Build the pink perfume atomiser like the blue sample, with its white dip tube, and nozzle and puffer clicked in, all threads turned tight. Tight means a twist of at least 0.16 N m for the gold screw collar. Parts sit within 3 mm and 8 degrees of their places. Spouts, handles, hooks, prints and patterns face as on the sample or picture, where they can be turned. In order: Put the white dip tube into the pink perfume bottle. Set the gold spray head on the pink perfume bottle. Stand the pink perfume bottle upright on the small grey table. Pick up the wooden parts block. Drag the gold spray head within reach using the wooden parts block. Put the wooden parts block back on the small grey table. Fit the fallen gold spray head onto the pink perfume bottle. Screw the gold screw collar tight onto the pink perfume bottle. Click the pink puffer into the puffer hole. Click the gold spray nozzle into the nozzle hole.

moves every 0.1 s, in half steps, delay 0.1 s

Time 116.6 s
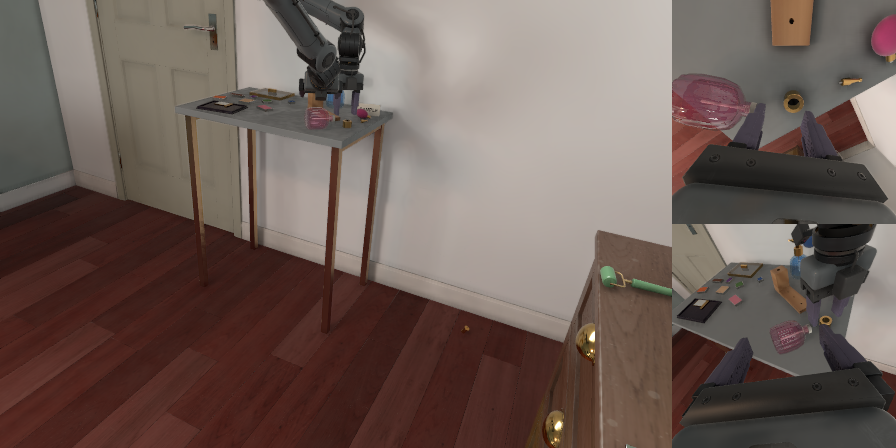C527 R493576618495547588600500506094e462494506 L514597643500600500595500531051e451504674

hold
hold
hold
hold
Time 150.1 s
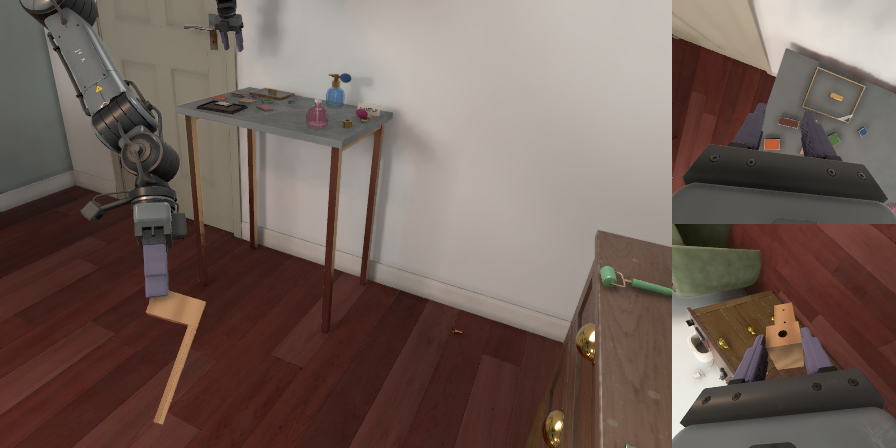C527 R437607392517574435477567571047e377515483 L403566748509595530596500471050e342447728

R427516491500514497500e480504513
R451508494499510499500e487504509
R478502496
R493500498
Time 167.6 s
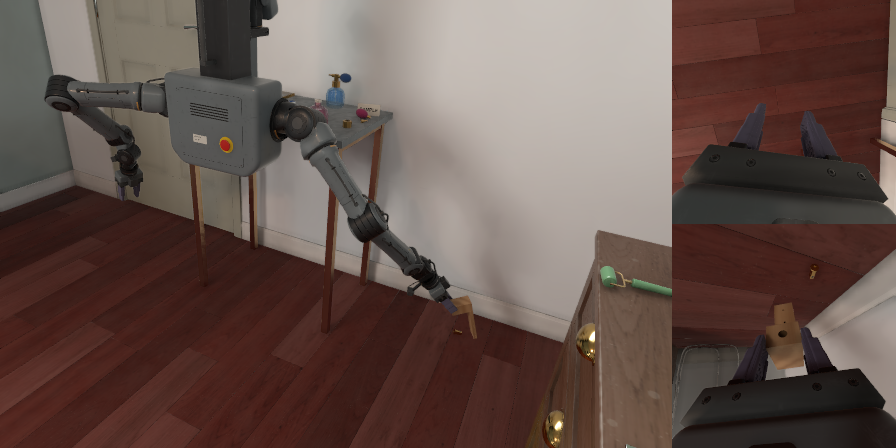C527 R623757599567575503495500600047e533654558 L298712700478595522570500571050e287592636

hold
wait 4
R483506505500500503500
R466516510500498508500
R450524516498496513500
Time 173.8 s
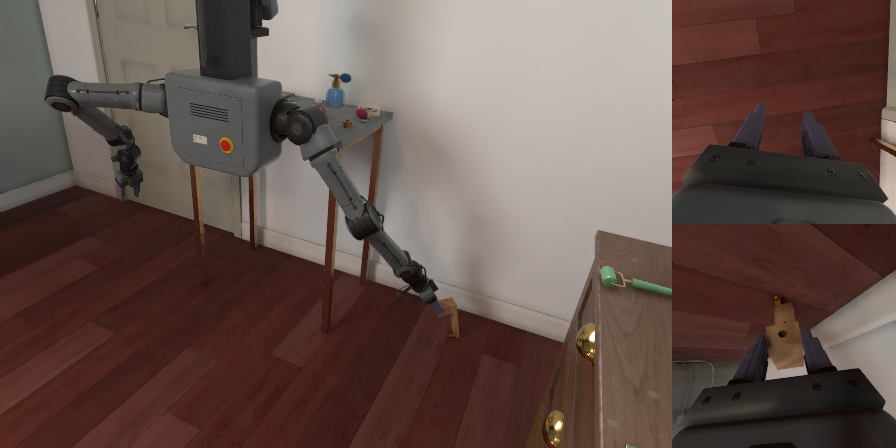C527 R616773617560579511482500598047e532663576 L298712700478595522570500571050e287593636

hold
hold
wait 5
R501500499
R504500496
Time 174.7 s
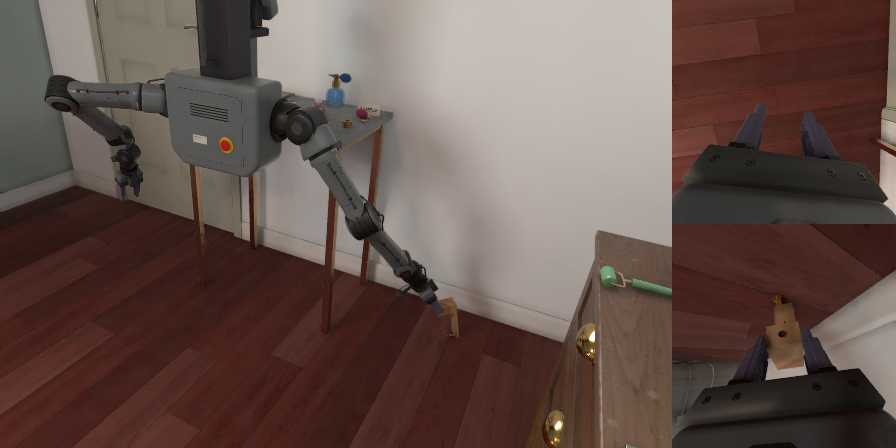C527 R616772617560579511483500598047e532663576 L298712700478595522570500571050e287593636

R505500490
R503498486
R496498487
R486496491
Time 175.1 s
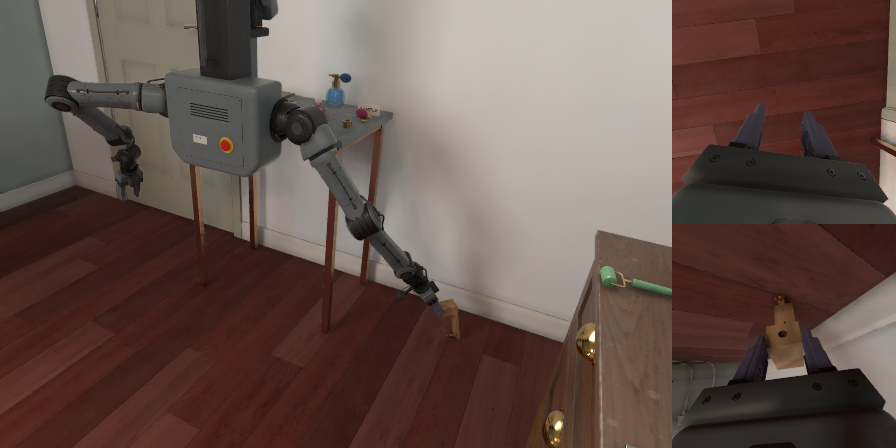C527 R616773615560579511483500598047e532663575 L298712700478595522570500571050e287593636

R473496492499500501500
R464496493498500504500
R458496492500500506500
R455496492
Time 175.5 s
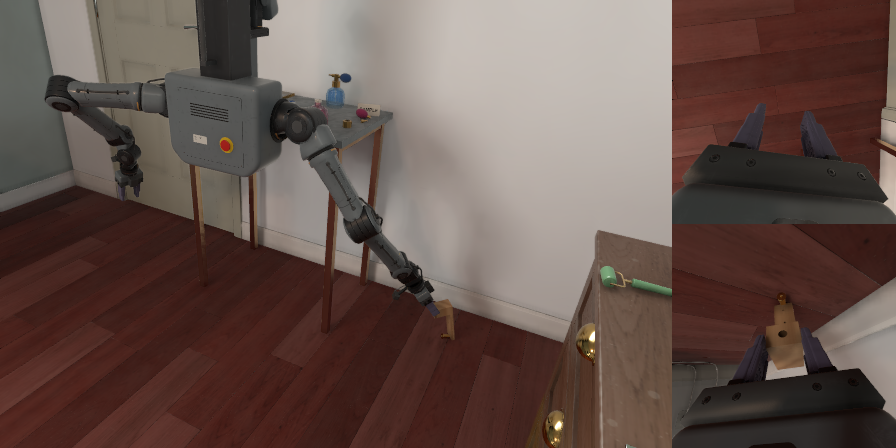C527 R610772613559580510483500598047e530662569 L298712700478595522570500571050e287593636

R455496492500500506500
R454496491500500506500
R457494491498500504500
R455496492498500504500
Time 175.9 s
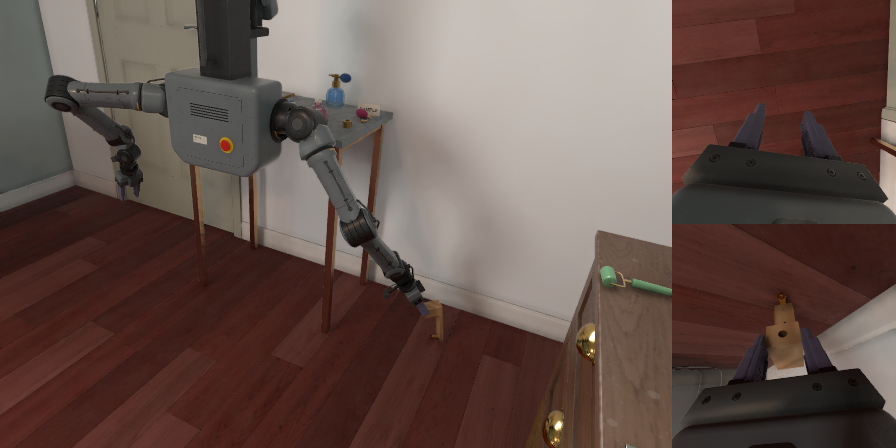C527 R599771611555583509483500598047e526660559 L298712700478595522570500571050e287593636

R455496492500500506500
R454496491
R455494492500500503500e494488473
R458496492500500506500
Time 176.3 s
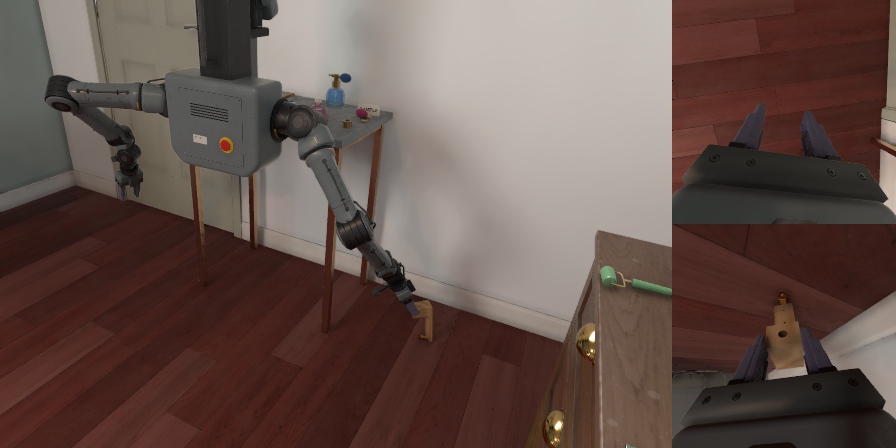C527 R589770609552585509483500599047e524659554 L298712700478595522570500571050e287593636

R468496494
R478498496499498501500
R489498499499498501500
hold
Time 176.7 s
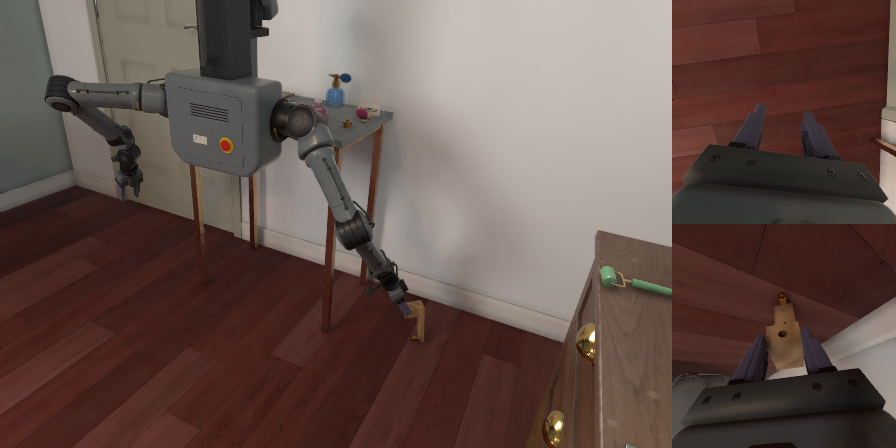C527 R583770608550586509482500598047e523657550 L298712700478595522570500571050e287593636

hold
hold
hold
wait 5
R490498498
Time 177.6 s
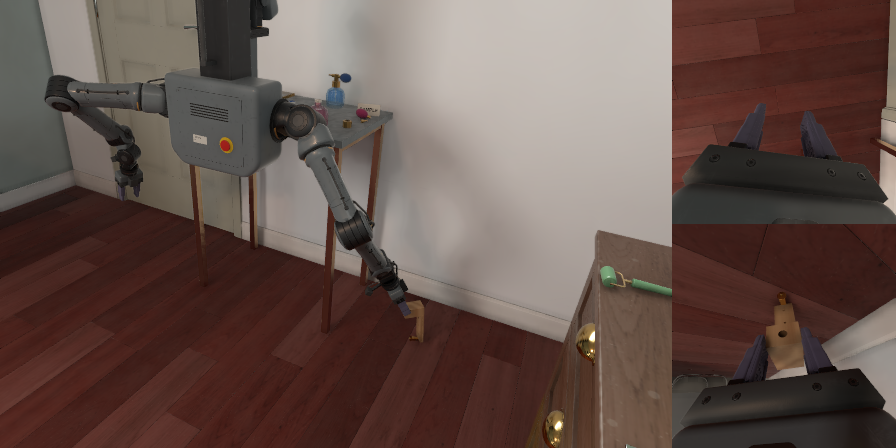C527 R583770608549587509482500598047e523657550 L298712700478595522570500571050e287593636

R479498495
R464498493
R454498491
R448500491
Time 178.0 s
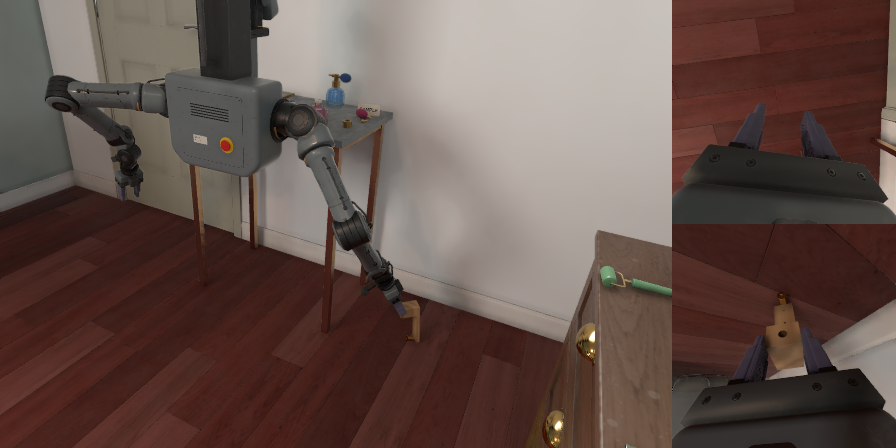C527 R577769607550586509482500598047e521656547 L298712700478595522570500571050e287593636

R445500490500500503500
R445498490
R445496488
R444498489501500501500e487492482
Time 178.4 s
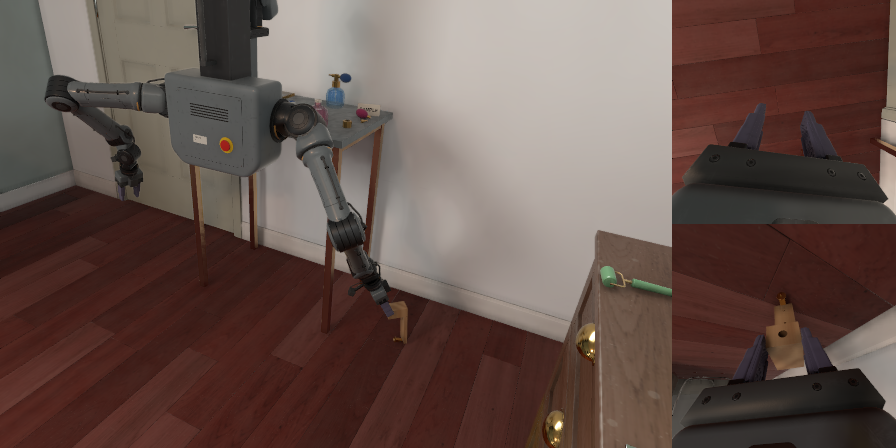C527 R563769604548587509482500598047e516655542 L298712700478595522570500571050e287593636

R442498490e489494485
R443498487499500501500
R444498489
R445498488500498503500
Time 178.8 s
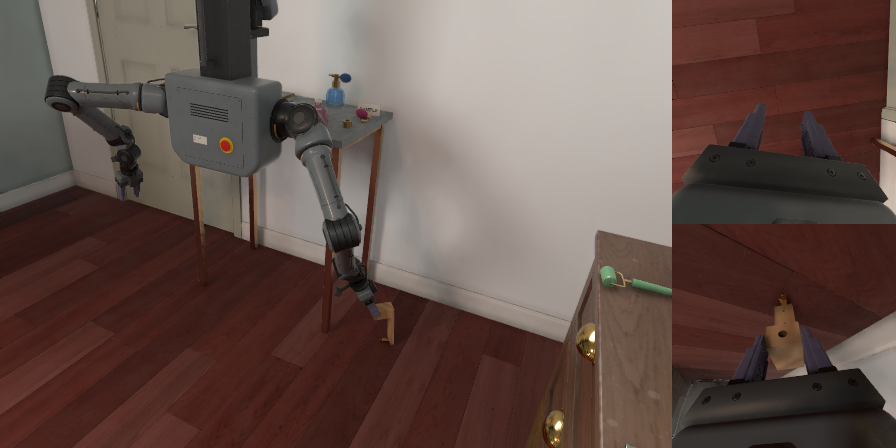C527 R552769602547588508482500598047e514654539 L298712700478595522570500571050e287593636

R445500485500494503500
R450498481500486500500
R452498477500480500500
R455498471500478500500
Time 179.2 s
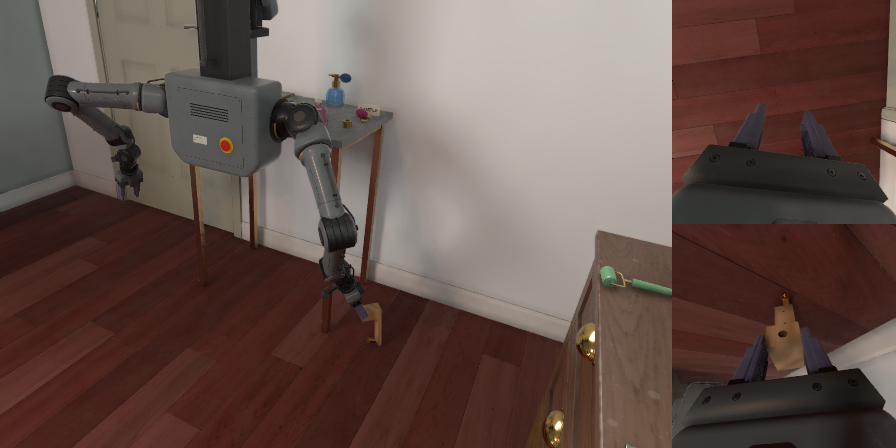C527 R540769599545588512475500597047e511652536 L298712700478595522570500571050e287593636

R459498470500478500500
R460498468500478500500e512478486
R459500467500476500500e510478488
R461500466499476501500
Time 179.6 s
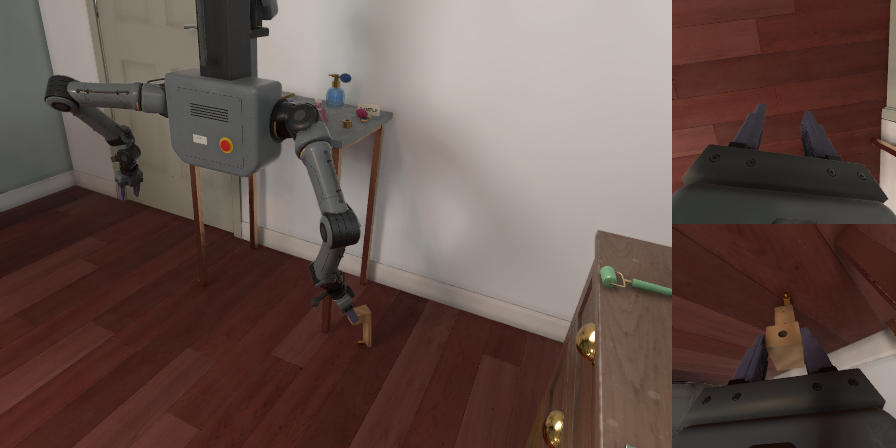C527 R530769592542588520458500591047e512647532 L298712700478595522570500571050e287593636

R462498461499478501500
R464498460500478500500
R467498457499478501500
R468498459499478501500
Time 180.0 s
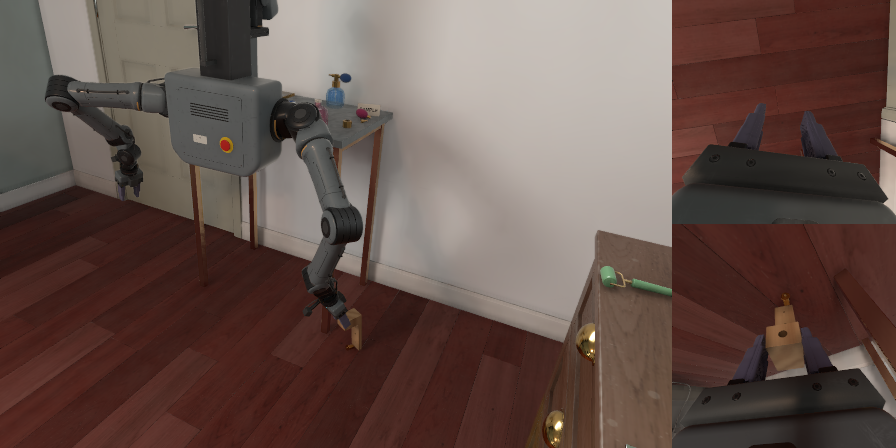C527 R522769583537589527442500582047e513642529 L298712700478595522570500571050e287593636

R472498458500478500500
R472500455499476499500
R471500453499476499500
R474498454500478500500
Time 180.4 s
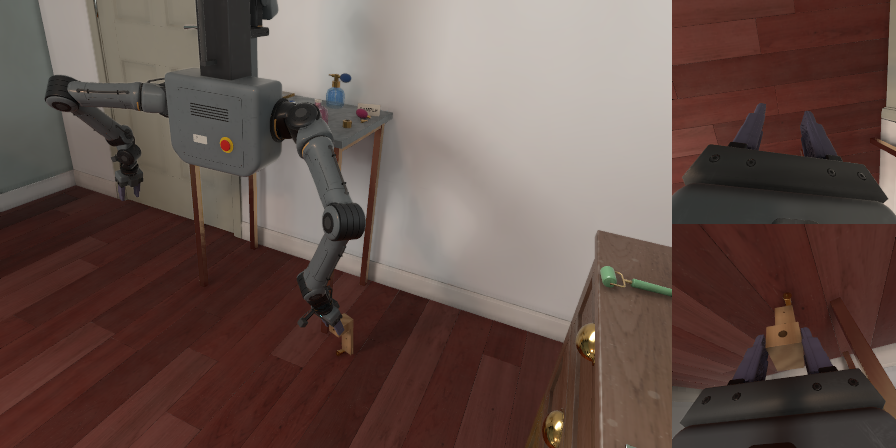C527 R515769574532589532429500570047e514639526 L298712700478595522570500571050e287593636

R478498452499478501500
R481498450499478501500
R484498450500478500500
R483498448499476501500
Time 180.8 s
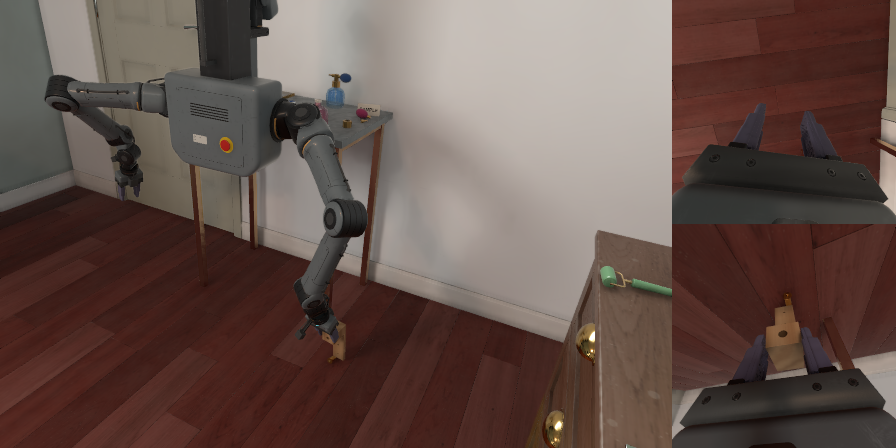C527 R511768563525590537417500556047e515636525 L298712700478595522570500571050e287593636

R484498450499478501500e511494501
R491500460499484499500
R496500474497488500500
R496500487
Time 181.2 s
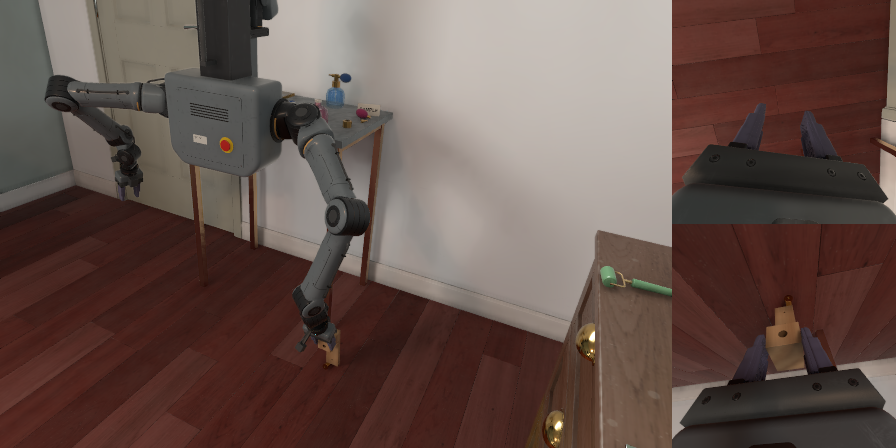C527 R508768554520589541410500543047e516634524 L298712700478595522570500571050e287593636

hold
hold
hold
hold
hold
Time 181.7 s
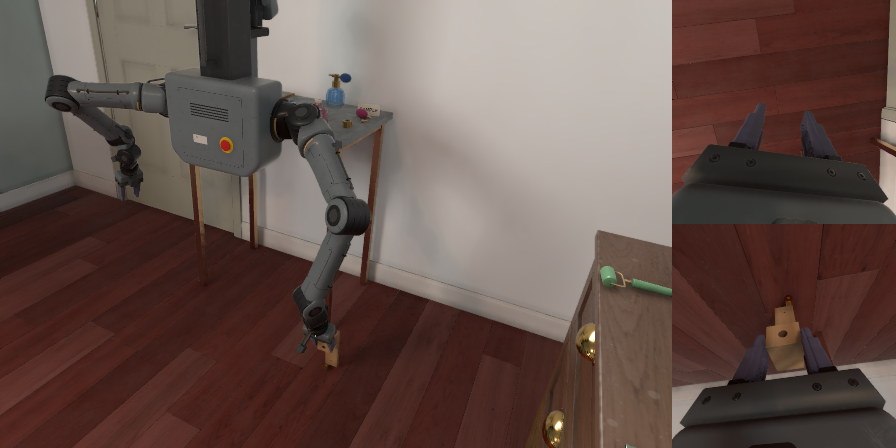C527 R507768553519589541409500542047e516634524 L298712700478595522570500571050e287593636

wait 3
R500502500
R501502504
R495504507497498500500
R490506509
R485510511
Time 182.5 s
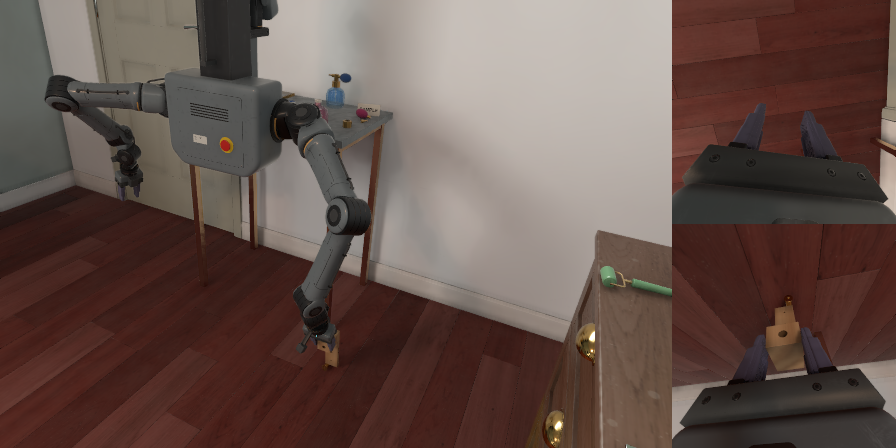C527 R507768553519590540409500542047e516634524 L298712700478595522570500571050e287593636

R481512512
R480510502
R482510492497498506500 L497498503
R485508487
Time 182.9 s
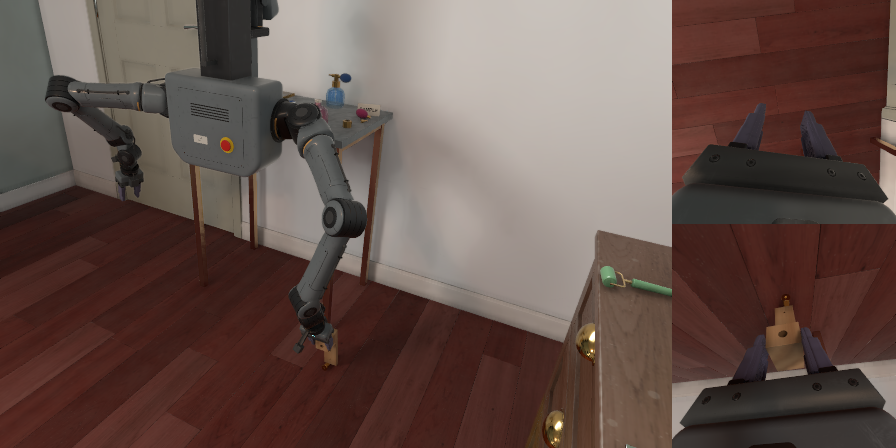C527 R506768554521589541409502542047e513635524 L298712700478595522570500571050e287593636

R485508487
R488506490
hold
hold
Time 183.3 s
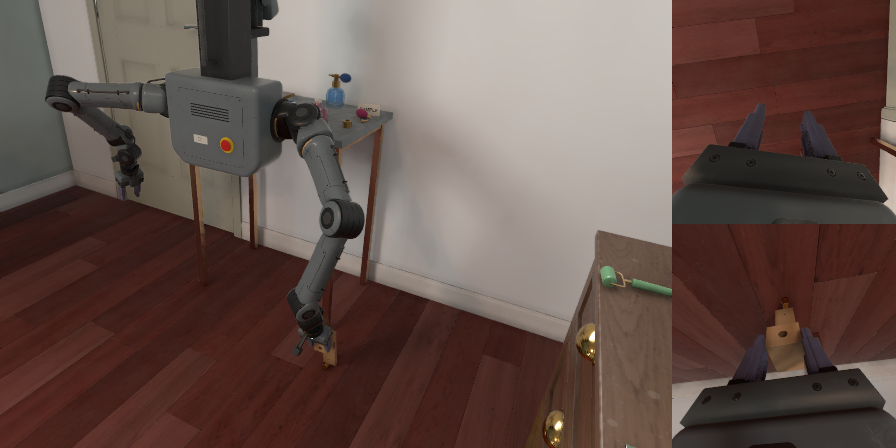C527 R505769553520588542409501541047e512636524 L298712700478595522570500571050e287593636

hold
B497500500
B489500500
B478501500
B467502500
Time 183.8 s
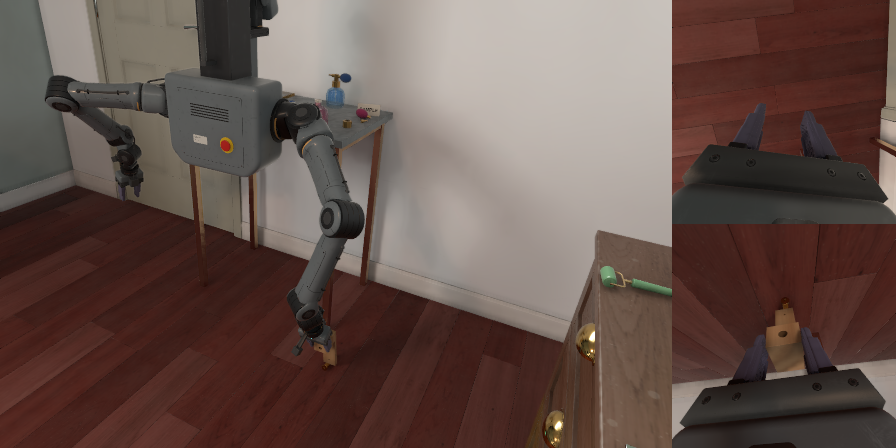C527 R504769553520588542409501541047e511636522 L298712700478595522570499571050e286593634

B456502500
B448502501
B442502501
B438502500
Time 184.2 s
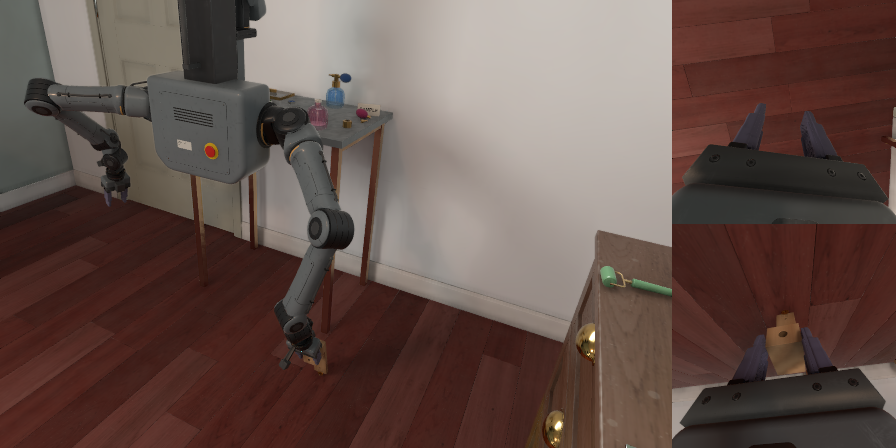C527 R495769535519589542409500541047e504636506 L289712682478595522570500571050e278593618

B437502500
B438503500
B440503501
B445502501
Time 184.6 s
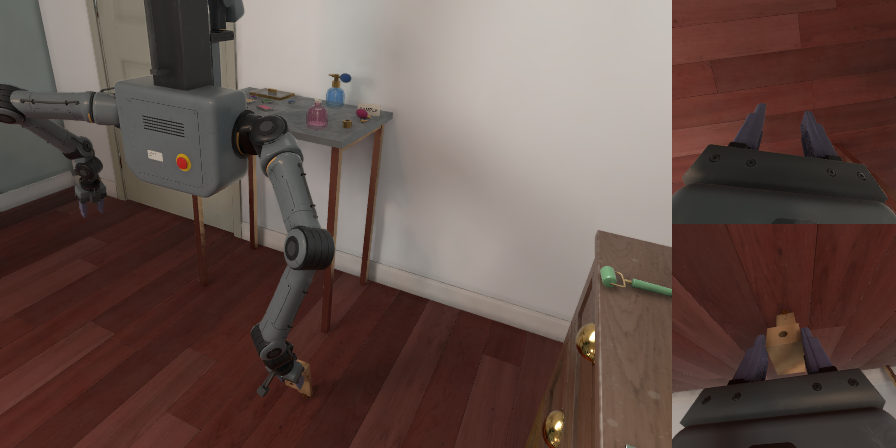C527 R482769509519589542409500541047e491636481 L276712657478595522570500572050e266593593

B452502500
B461502500
B471501500
B482500500
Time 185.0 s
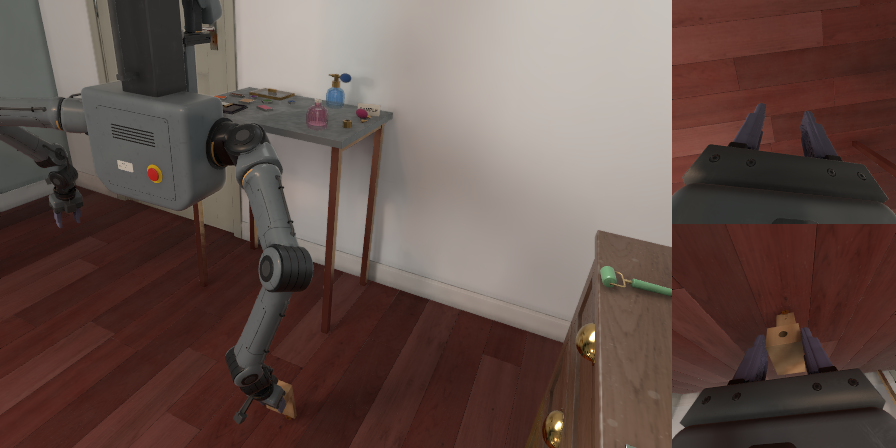C527 R472769488519589541409500541047e481636461 L266712636478595522570500572050e256593573

hold
hold
hold
hold
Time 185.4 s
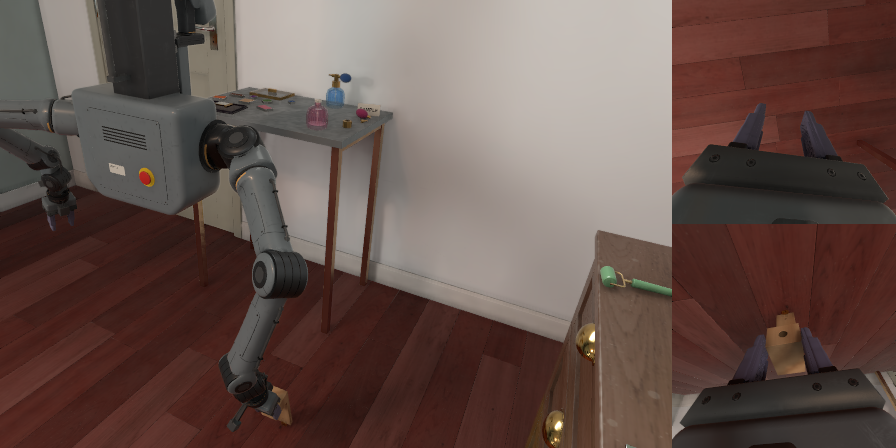C527 R470769484518589541409500541047e480635457 L264712632478595522570500572050e254593569

hold
hold
hold
hold
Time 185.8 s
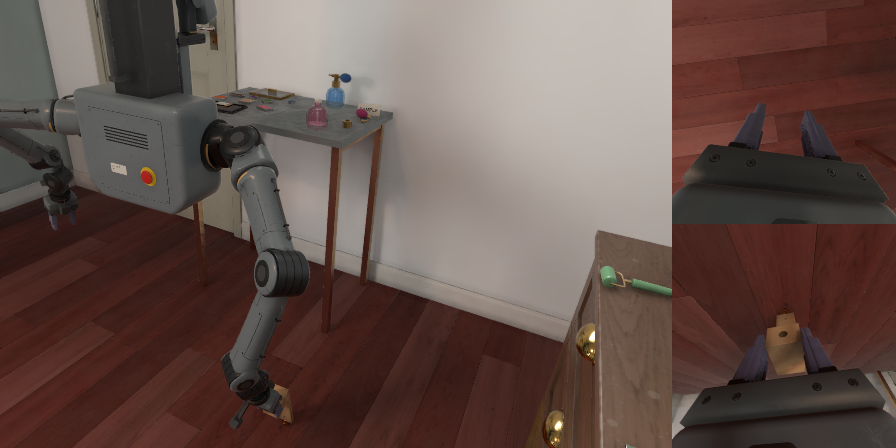C527 R470769486519589541409500541047e480636457 L264712633478595522570500572050e254593569

hold
hold
R499498499500500500500
hold
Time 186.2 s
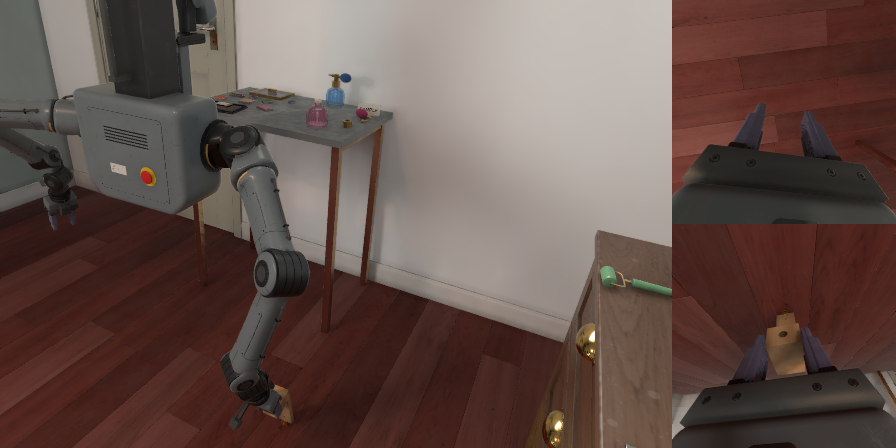C527 R470769486518589541409500541047e480635457 L264712633478595522570500572050e254593569

hold
hold
hold
hold
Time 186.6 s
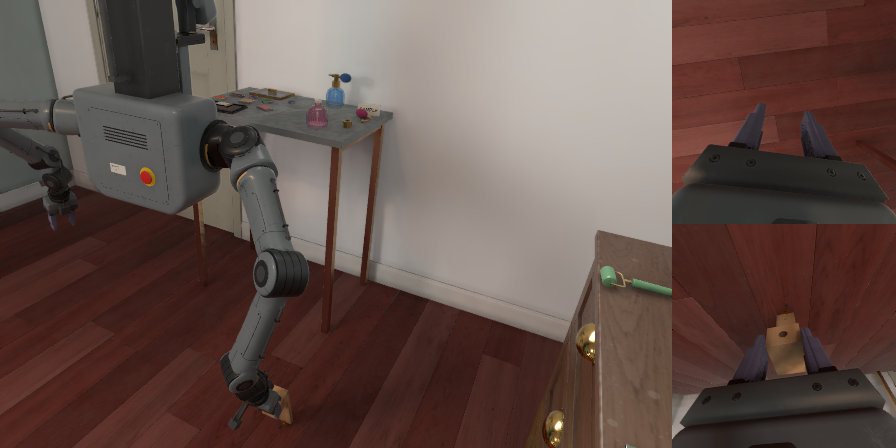C527 R470769485518589541409500541047e480635457 L264712632478595522570500572050e254593569

hold
hold
R501492501
R501482504
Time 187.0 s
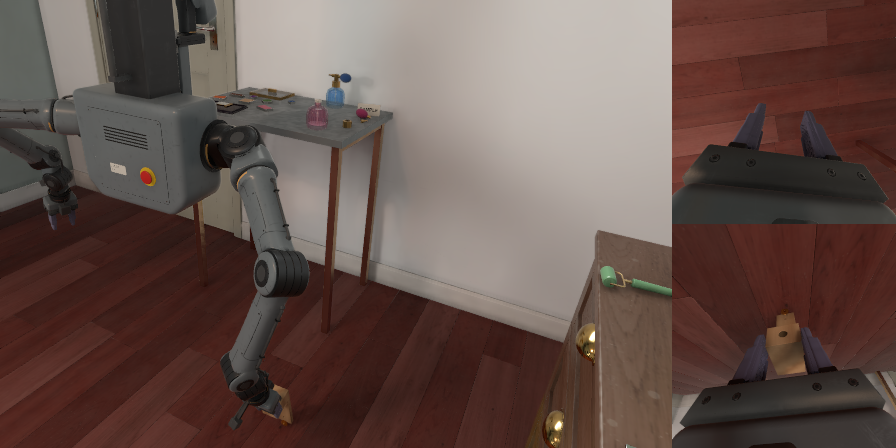C527 R470769486518589541409500541047e480635457 L264712633478595522570500572050e254593569

R504468507e524482500
R505456509e542476508
R505450512e548474511
R502450517501498499500e548474513
